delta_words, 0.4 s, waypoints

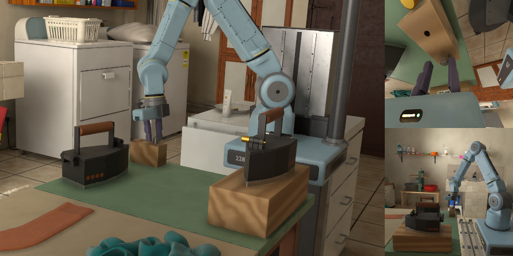R -82 378 1534, 13 98 -11, 66 0 75, 32. Base. Camera 467, 1 22 97, 100 -6 0

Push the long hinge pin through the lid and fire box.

R left 1 down 4 tipaway 0 close 32 B500500500
